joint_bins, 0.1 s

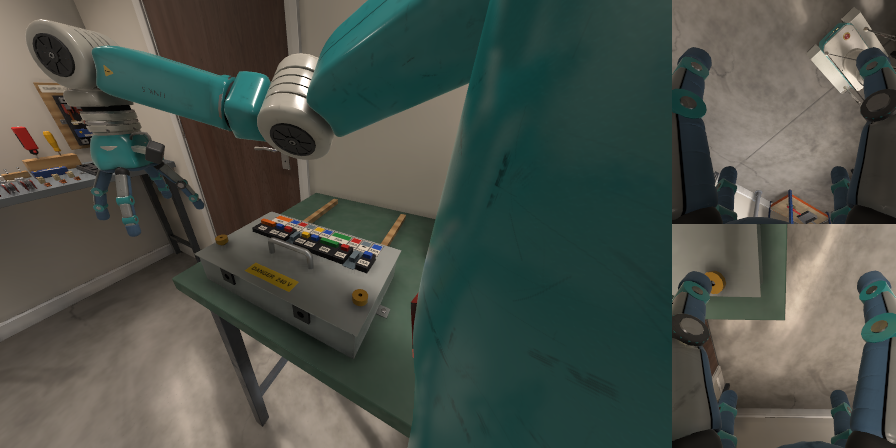R joints 59 23 -27 60 -136 106 160, 581 -225 191, 0 0 -100, 69 73 0, 126, tips 0 -73 123, 73 0 123, 0 72 123, -72 0 123. L joints 96 53 -64 83 -76 107 -37, 493 218 448, 0 0 -100, 0 -100 0, 126, tips 0 73 123, 73 0 123, 0 -73 123, -73 0 123. Torso joints 597. Base. Head -60 30. Camera 122 -78 366, 43 -75 -50, -87 -50 0

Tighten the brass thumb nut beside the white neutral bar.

135 121 126 116 127 124 129 255 128 128 128 128 128 128 128 128 128 128 128 128 128 128 128 128 128 128 128 255 128 128 128 128 128 128 128 128 128 128 128 128 128 128 128 128 128 128
